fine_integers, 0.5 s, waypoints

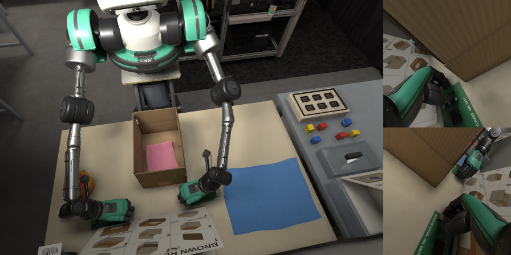R 622 -170 817, 0 0 -100, -1 100 0, 14, tips 15 30 125, 21 58 126, 4 58 126, -12 59 122, -27 62 110. L 604 97 817, 0 1 -100, -7 100 1, 14, tips 15 -33 125, 21 -62 126, 4 -63 126, -13 -62 122, -27 -58 109. Base. Camera 818 66 1711, -50 9 -86, 17 99 0
62167,-16957,81689,-183,31379,61,1359,1524,2990,12463,2106,5848,12570,419,5850,12599,-1237,5927,12169,-2732,6167,10966,60449,9663,81703,-1052,31381,164,1404,1487,-3347,12547,2100,-6242,12585,399,-6259,12574,-1297,-6160,12218,-2745,-5842,10926,0,0,0

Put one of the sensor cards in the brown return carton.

62207,-16969,81636,-180,31386,56,0,1721,5328,11551,2028,4560,12053,420,5223,12272,-1267,5232,12046,-2731,5468,10965,60446,9694,81474,-1063,31395,135,0,1782,-5696,11570,2010,-4765,12125,395,-5501,12347,-1199,-5673,12006,-2745,-5685,10900,22,8,0
